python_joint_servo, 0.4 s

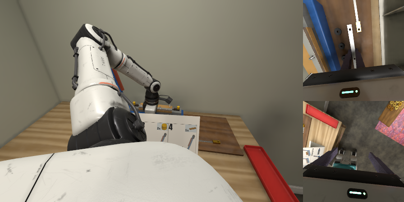R joints 127 15 -85 68 -60 115 -118, 435 -72 460, 0 0 -100, 0 -100 0, 128. L joints 33 115 -79 97 112 -48 135, 190 638 42, 0 0 -100, -36 -93 0, 14. Torso joints 395. Base. Head 80 32. Camera 86 88 566, 15 83 -53, 98 -18 0
right.servo_j([2.213, 0.255, -1.483, 1.188, -1.045, 2.005, -2.061])
right.gripper.move(0.128)
left.servo_j([0.580, 2.011, -1.371, 1.700, 1.948, -0.834, 2.360])
left.gripper.move(0.014)
torso.move(0.395)
base.move(0.000, 0.000, 0.000)
head.move(1.389, 0.560)

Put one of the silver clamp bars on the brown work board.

right.servo_j([2.213, 0.253, -1.483, 1.186, -1.045, 2.005, -2.061])
left.servo_j([0.570, 1.972, -1.399, 1.679, 1.939, -0.795, 2.363])
left.gripper.move(0.030)
